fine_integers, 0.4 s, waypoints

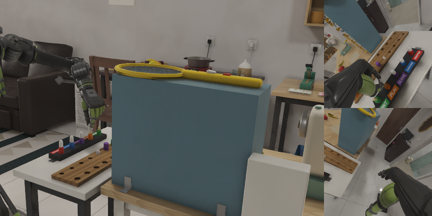R 482 -123 288, 0 0 -100, 100 0 0, 96, tips 15 -12 123, 21 106 124, 4 106 125, -13 107 122, -28 104 102. L 481 271 88, 1 -1 -100, -97 24 -2, 2, tips 15 -34 124, 16 -58 125, 7 -44 64, -10 -42 57, -22 -41 52. Base. Camera 1472 -646 538, -55 79 -27, 81 58 4
48196,-12332,28771,-22213,-22211,37,9600,1492,-1204,12306,2112,10566,12424,394,10633,12532,-1256,10669,12162,-2816,10436,10223,48060,27088,8843,-19327,24703,-278,229,1548,-3398,12382,1637,-5804,12515,670,-4448,6440,-1031,-4180,5749,-2159,-4121,5219,0,0,0

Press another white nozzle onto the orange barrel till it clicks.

48241,-12346,28748,-22206,-22205,27,9600,1492,-1200,12307,2112,10562,12425,393,10631,12533,-1256,10666,12164,-2816,10434,10224,47547,27596,8573,-19346,24727,-219,0,1625,-4050,12195,1719,-5206,12320,664,-4463,6492,-1049,-4199,5734,-2119,-4122,5205,20,1,1
